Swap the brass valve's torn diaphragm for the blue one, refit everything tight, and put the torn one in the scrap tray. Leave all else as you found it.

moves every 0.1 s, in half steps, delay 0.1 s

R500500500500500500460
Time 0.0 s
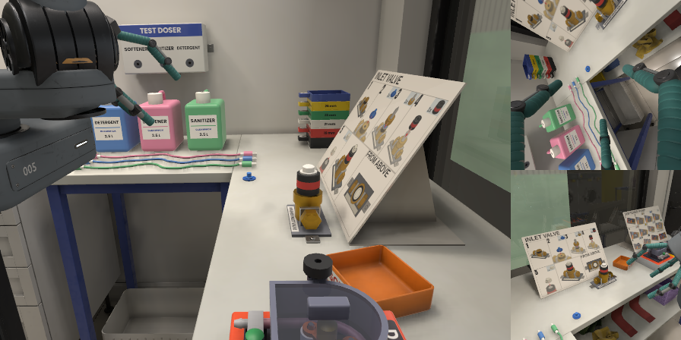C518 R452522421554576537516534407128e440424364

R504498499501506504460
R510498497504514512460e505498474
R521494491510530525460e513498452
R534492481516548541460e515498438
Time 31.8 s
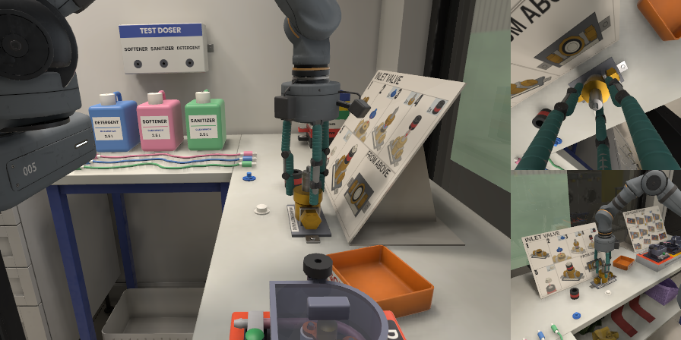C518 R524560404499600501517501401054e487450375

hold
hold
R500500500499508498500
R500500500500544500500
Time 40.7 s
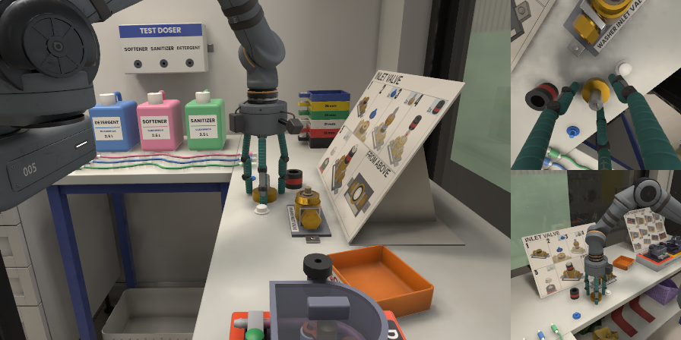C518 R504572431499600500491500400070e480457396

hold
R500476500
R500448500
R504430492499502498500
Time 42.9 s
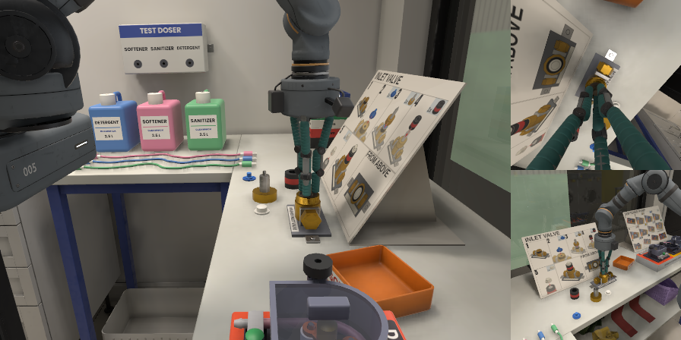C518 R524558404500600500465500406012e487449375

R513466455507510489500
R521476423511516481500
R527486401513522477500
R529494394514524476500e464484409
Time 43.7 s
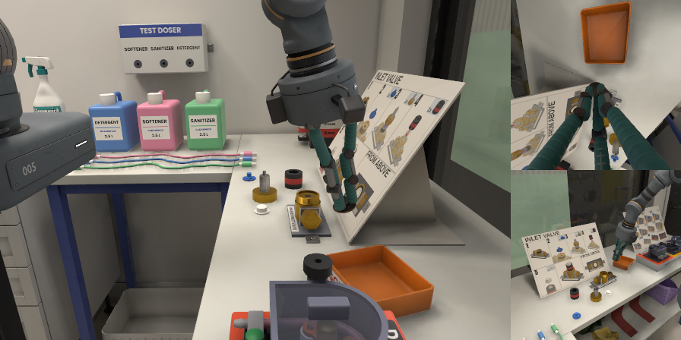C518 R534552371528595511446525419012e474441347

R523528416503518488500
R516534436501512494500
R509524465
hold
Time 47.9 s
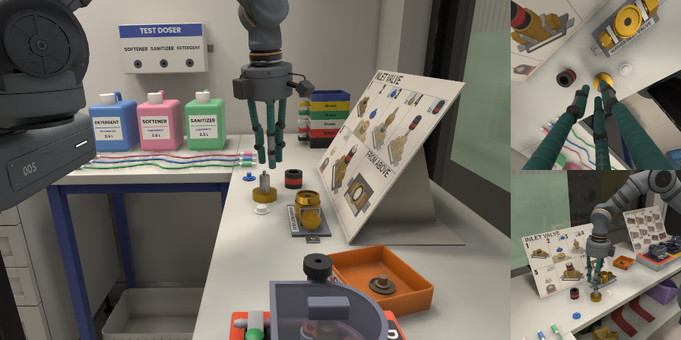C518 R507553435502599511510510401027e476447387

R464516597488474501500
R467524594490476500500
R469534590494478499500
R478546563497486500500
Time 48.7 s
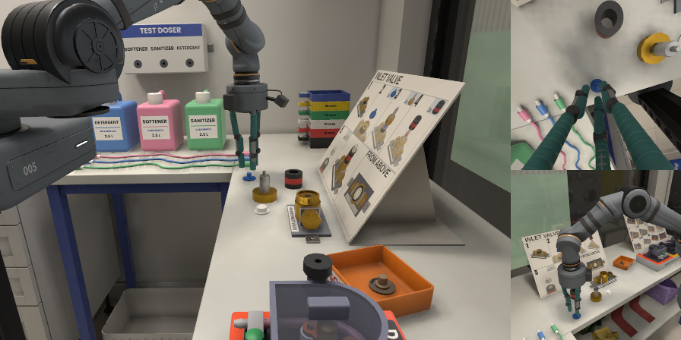C518 R495565465500600499537499407027e474462419

hold
R498512497e498510491
R492524493
R495526494
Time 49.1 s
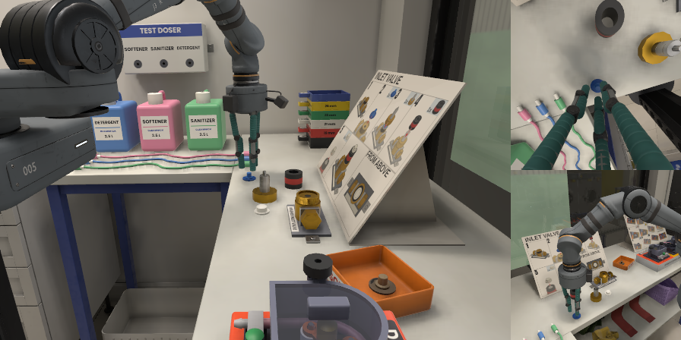C518 R494566465500600500537500407027e474463418

R498524497500500500482
R500516500
R500506500500498500500
hold
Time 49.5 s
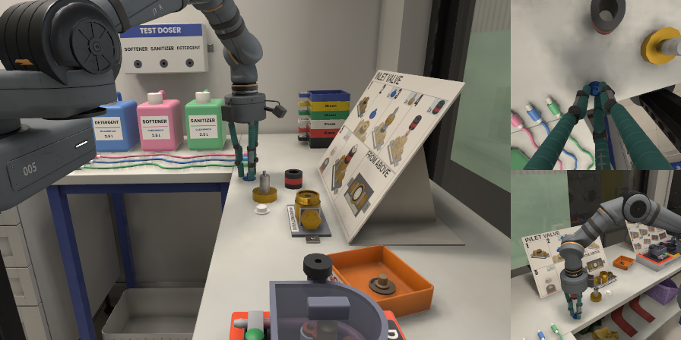C518 R494571464500600500537500407019e474466418

hold
hold
R500476500
R502452496500502500500
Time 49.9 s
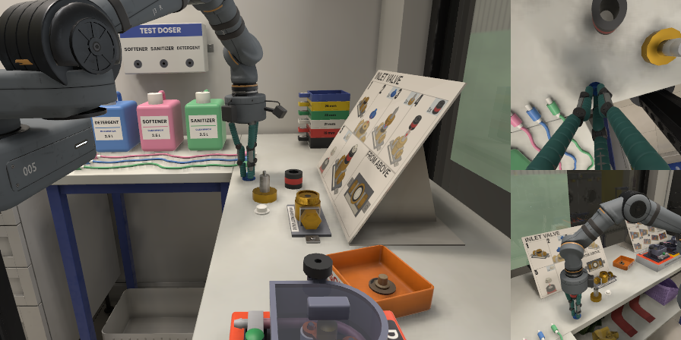C518 R494571464500600500538500408012e474466418

R513444472500506500500
R527448444500512500500
R539454419498518501500
R543460408498520501500
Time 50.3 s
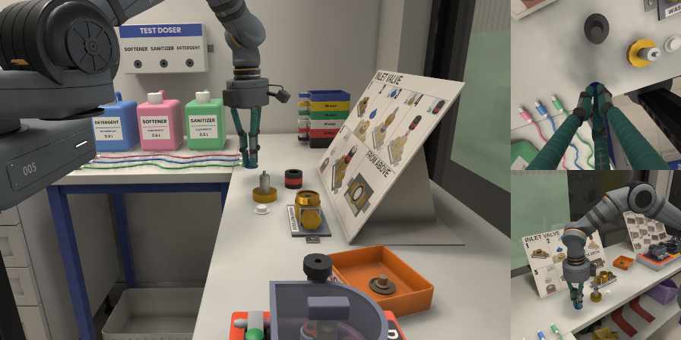C518 R497560458501600500534500406012e474457411

R546468406500522500500
R546472403500524500500
R547478400498524501500
R547482400498524501500
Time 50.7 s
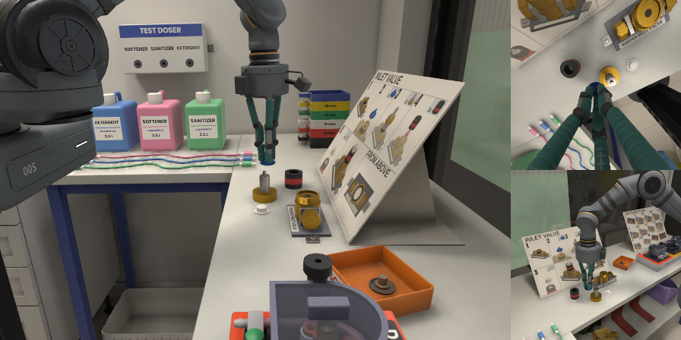C518 R507553438501600501518501402012e477450395

R548486402498524501500
R548492402498526501500
R545508404498524501500
R539520414500522500500
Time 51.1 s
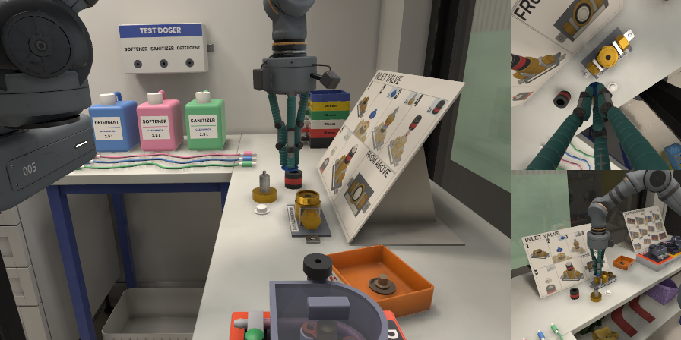C518 R518550416500600500499500400012e482446381

R525530445499514498500
R512534473499506498500
R504522495
R501508502
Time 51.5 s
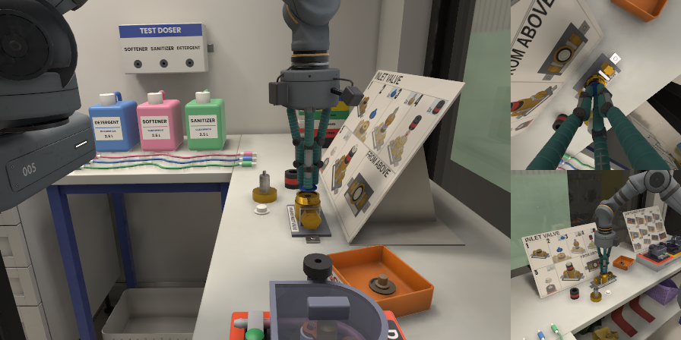C518 R524556403500600500487500401012e486448374

hold
hold
hold
hold
hold
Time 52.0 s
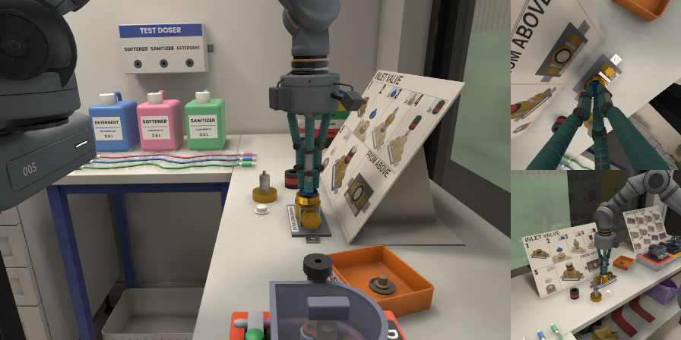C518 R525557404500600500488500401012e486449374

R498504501
R498506501
R500508500
R500508500
R500506500
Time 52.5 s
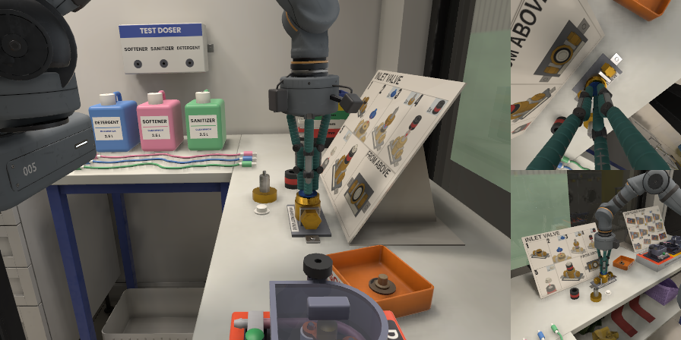C518 R524558404500600500488500401012e486449375

R499504498
hold
hold
R500502500498500501515
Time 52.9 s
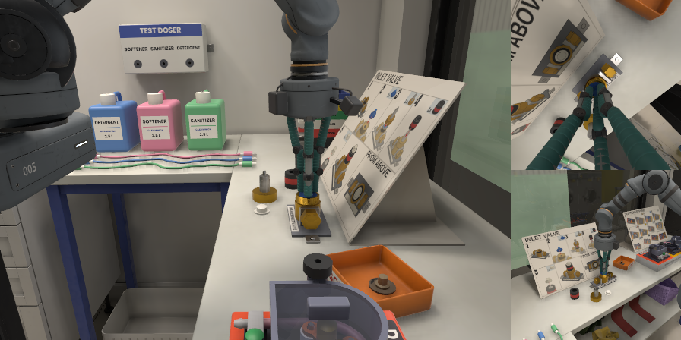C518 R524558404500600500488500401012e486450375

hold
R500502500500500500500
hold
R500500500
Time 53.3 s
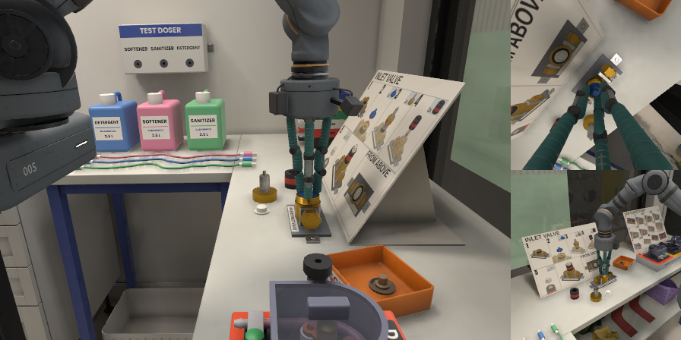C518 R524559404500600500488500401026e487450375

hold
hold
hold
R500482503
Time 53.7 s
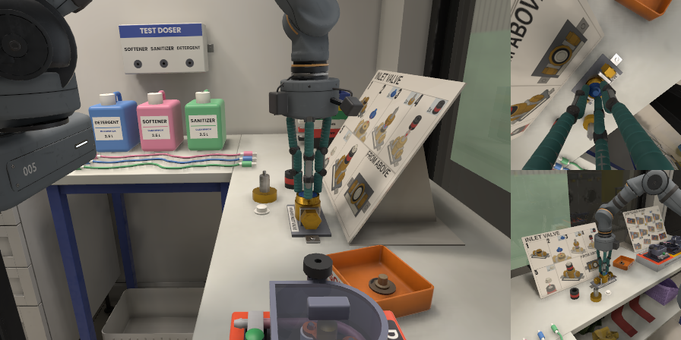C518 R524559404500600500488500401027e487450375

R496464508500500500540
R479460529500500500540e476484506
R462468552500500500540
R451478571500498500537
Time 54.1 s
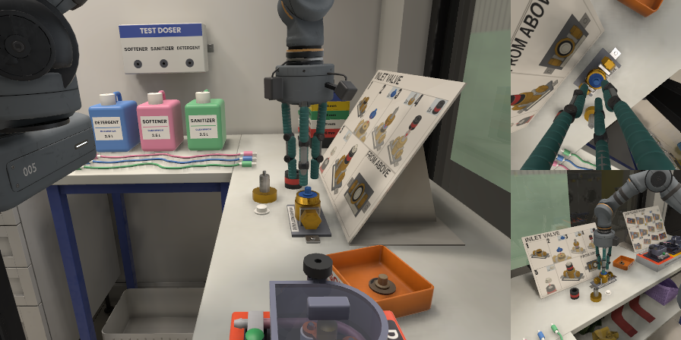C518 R521552408500600500488500401037e484447375

R446488580500496500500
R446498583500494500500
R446508577500494500500
R460524559
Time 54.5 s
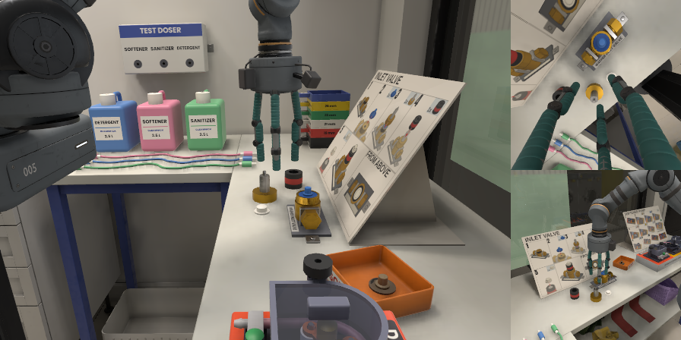C518 R509550424500600500491500400070e477445384

R474532538
R488522517501500502500
hold
hold
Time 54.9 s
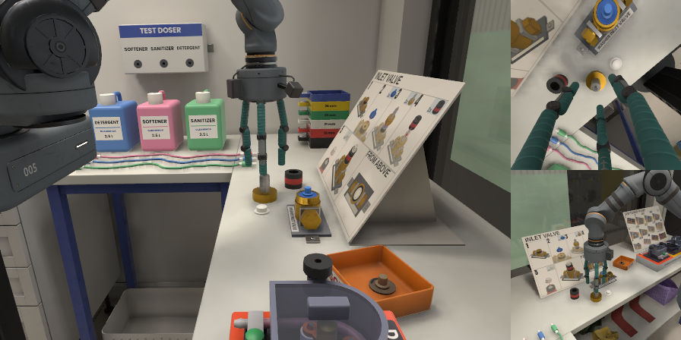C518 R504555431500600499492499400070e476448391

hold
hold
R498526501500508500500
R498550501500514500500
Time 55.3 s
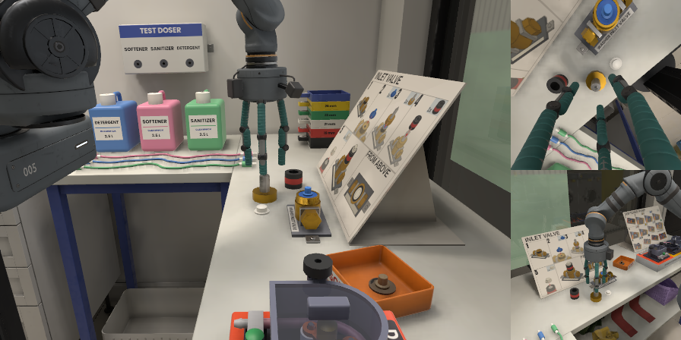C518 R504555431500600500491500400070e476448391

R498560501500512500500
R498556501
R498548501502502499500
R500538500502502499460
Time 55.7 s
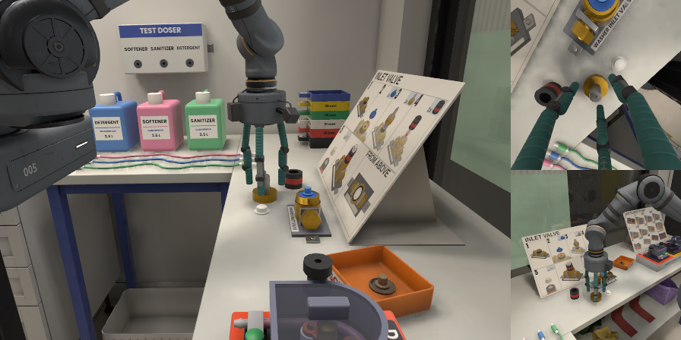C518 R504568432500600499483499401070e478454395

R500522500501500502460
R500508500501498502460
R500500500500498500460
R500498500499500498460
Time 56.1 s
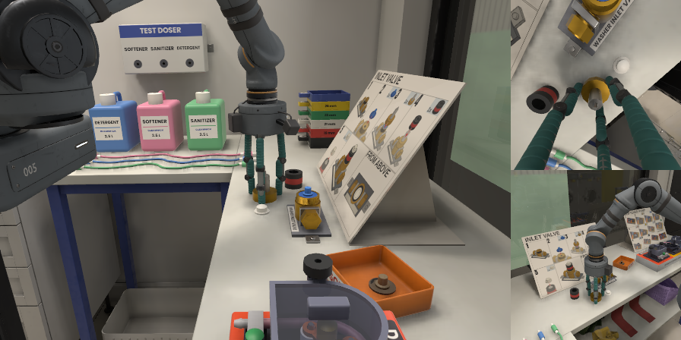C518 R504572432500600500484500401055e480457396

R500500500500500500490
R500500500500500500490
R502500499500500500490
R500500500
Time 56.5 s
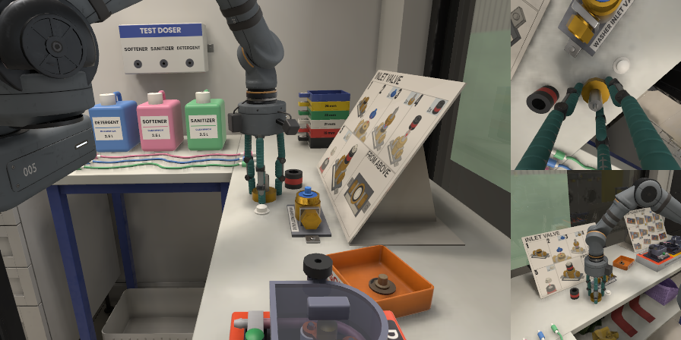C518 R504572432500600500484500401054e480457396

hold
hold
R505478494
R512454483500502500500
R525440460500506500500
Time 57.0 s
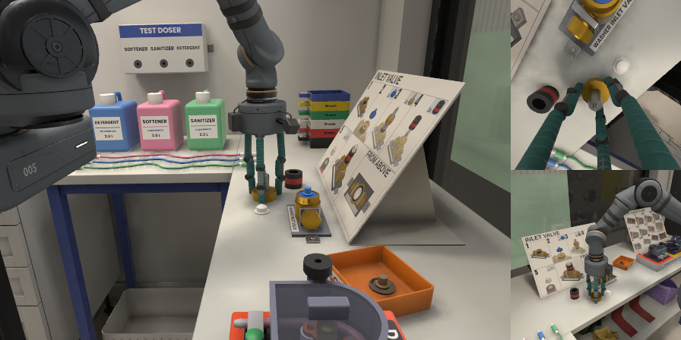C518 R504570431500600500484500401054e479456395

R540438441500508500500
R550440428500508500500
R554448423498508501500
R554458423498510501500
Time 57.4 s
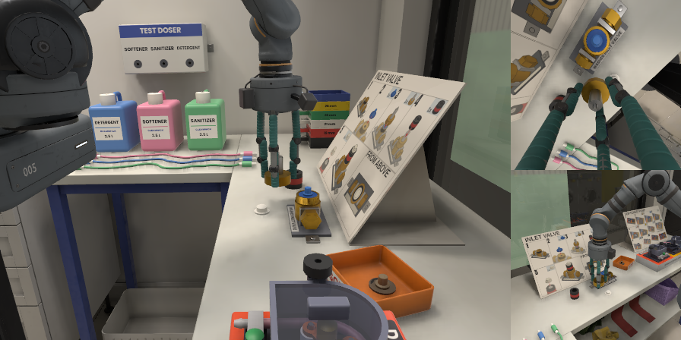C518 R512557420500600501479501402054e480448384

R553470428499510498500
R538496445499506498500
R523520467e514516482
R509532488e512524496
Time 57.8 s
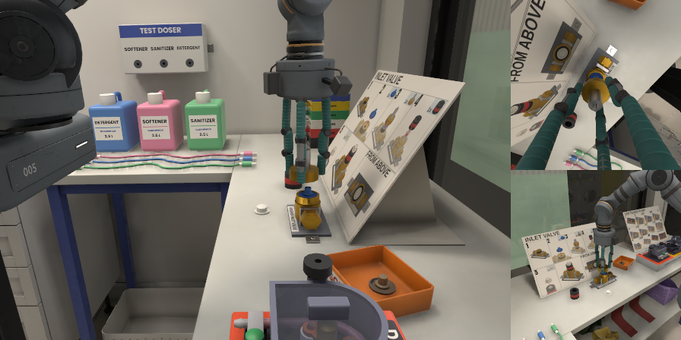C518 R523551405500600500473500404054e484446374

R502530499
R500516503
R500504500
hold
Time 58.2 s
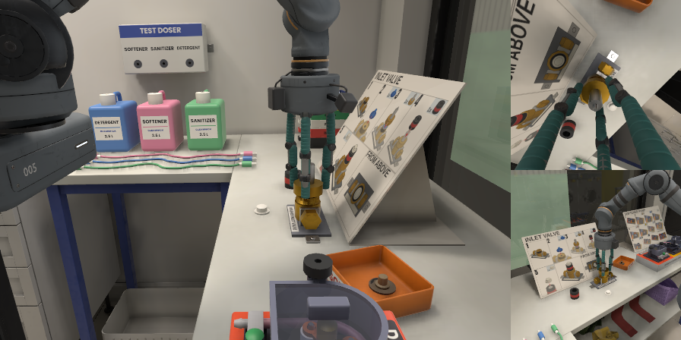C518 R524557404500600500473500404054e486450374

hold
R500500500
R499502498
R499506498
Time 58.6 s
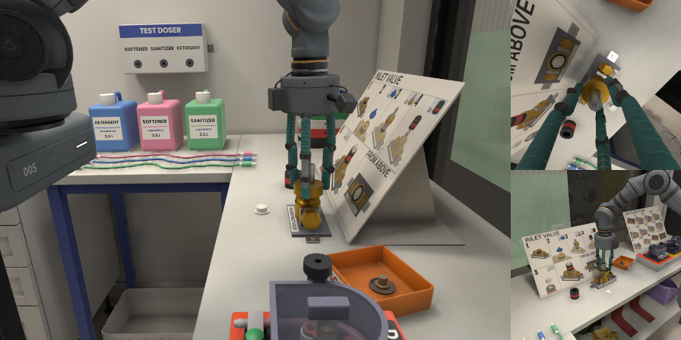C518 R524557404500600500473500404054e486450374

R500510500
hold
hold
hold
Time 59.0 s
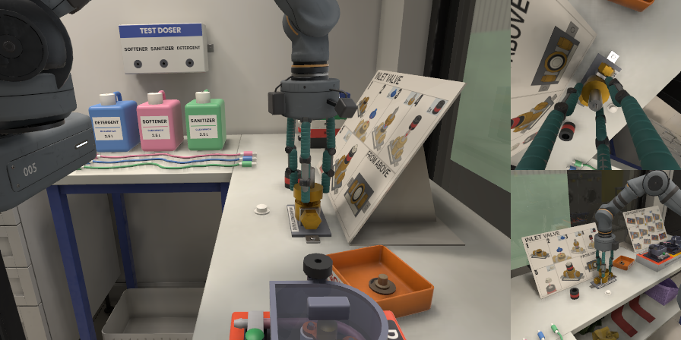C518 R524559404500600500473500404054e486451374

hold
R500502500500486500500
R500506500500472500500
R500508500500468500500
R499506498500480500500
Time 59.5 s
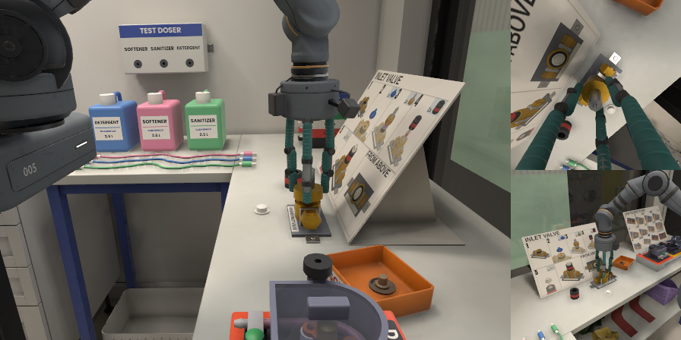C518 R524559404500600500483500401054e486451374

R499504498500530500500
R500502500500580500500
R500502500500602500500
R500502500500606500500
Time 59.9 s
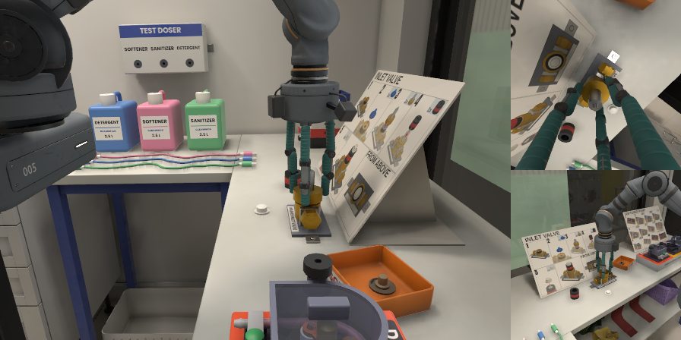C518 R524560404500600500464500407054e487451374

R502502499502606499500
R502502499502606499500
R502502499502606499500
R502502499502606499500
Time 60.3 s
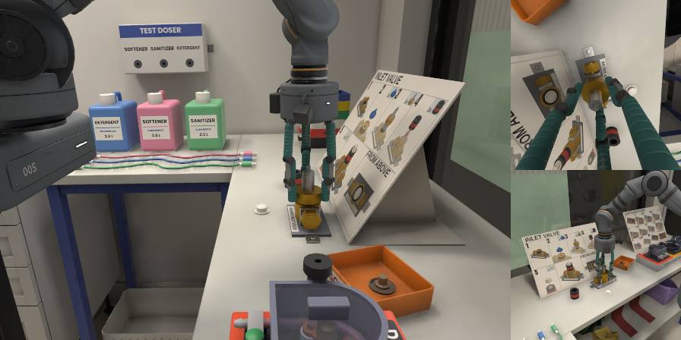C518 R524560404500600500408500462054e487451375

R502502499502606499500e498508494
R502502499502608499500
R500502497502606499500
R500502497503606498500
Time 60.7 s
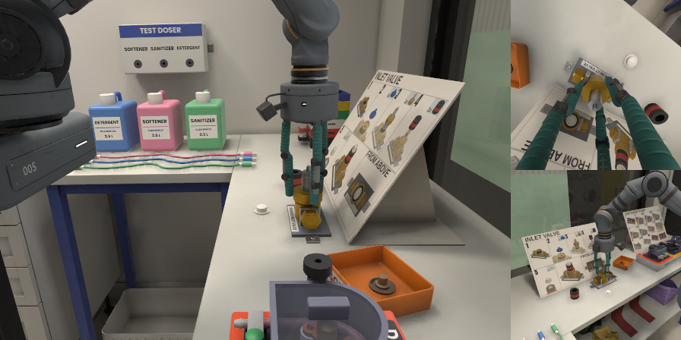C518 R524560404500600499408500540054e487452375

R500502497503606498500
R500502497502606499500
R500502497502608499500
R500502497502608499500
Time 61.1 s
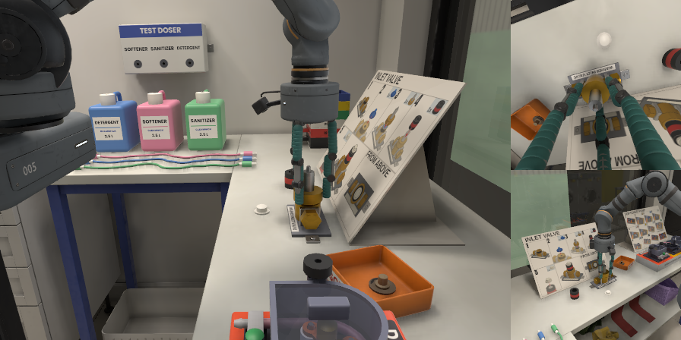C518 R524560404500600499465500594054e487452375

R500502497503606498500
R500502497503606498500
R500500497503608498500
R500500497502608499500
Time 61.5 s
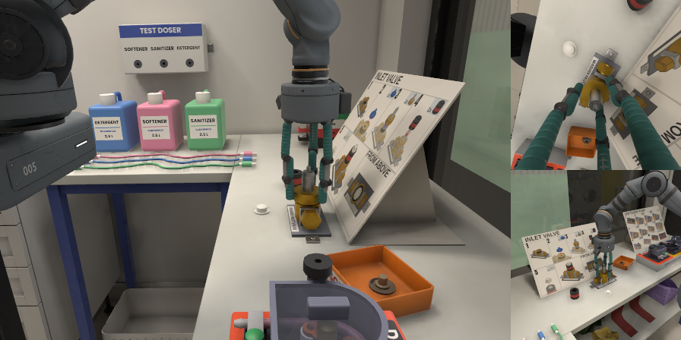C518 R524560404499600500544501590054e487452375

R500500497500606497500
R500500497502606496500e495504494
R499500498502606496500
R499502498502606496500
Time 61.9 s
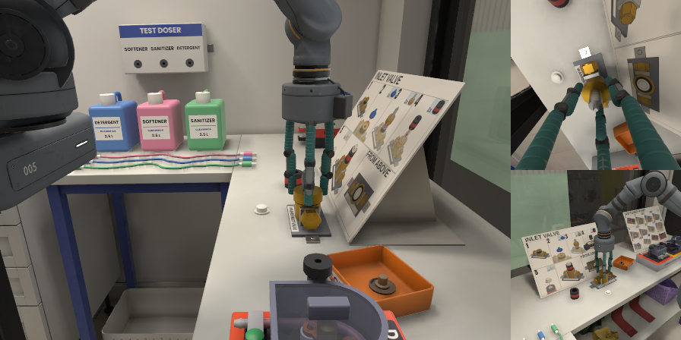C518 R524560404499600500595501530054e487452375

R499502498500608497500
R499500498500608497500
R499500498500606497500
R499500498500598497500
